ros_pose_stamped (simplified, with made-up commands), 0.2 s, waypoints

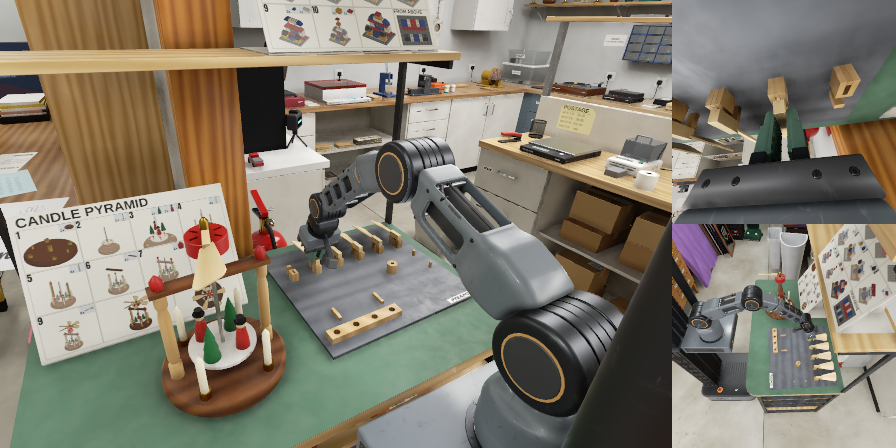R 706 18 60, 39 2 -92, -5 100 0, 11. Base. Camera -103 389 622, 78 -42 -47, -47 -88 2
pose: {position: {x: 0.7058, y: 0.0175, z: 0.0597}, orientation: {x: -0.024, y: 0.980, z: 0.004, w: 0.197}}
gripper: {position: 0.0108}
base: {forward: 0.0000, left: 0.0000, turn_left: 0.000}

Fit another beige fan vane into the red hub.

pose: {position: {x: 0.7044, y: 0.0191, z: 0.0987}, orientation: {x: -0.024, y: 0.979, z: 0.006, w: 0.200}}
gripper: {position: 0.0000}
base: {forward: 0.0003, left: 0.0000, turn_left: 0.000}
